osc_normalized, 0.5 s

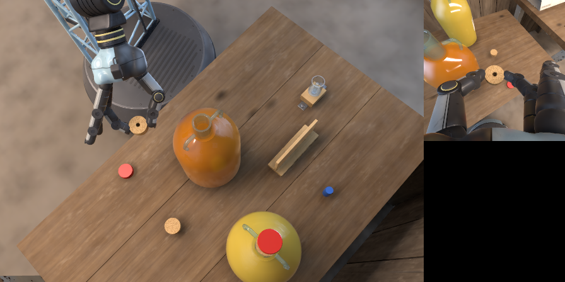R 443 -420 953, 50 -54 -68, -72 -69 2, 33, tips 0 -29 175, 30 106 172, 0 27 177, -30 98 175. Camera 801 -588 1758, -22 24 -94, 87 50 -7

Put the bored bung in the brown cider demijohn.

[0.409, 0.225, 0.521, -0.050, -0.034, 0.019, 0.75, 0.000, 0.000, 0.000, 0.000, 0.000, 0.000, 0.000, 0.000, 0.000, 0.000, 0.000, 0.000]
